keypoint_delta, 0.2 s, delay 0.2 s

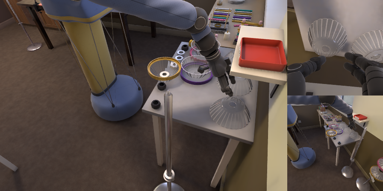R 332 619 620, 50 86 -14, 27 0 96, 50, tips 0 -37 177, 15 35 178, -15 36 178. Base. Camera 1500, -7 71 70, 99 10 0

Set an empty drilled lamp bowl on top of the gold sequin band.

R518540495t500500500i500500500m500500500 B500500500
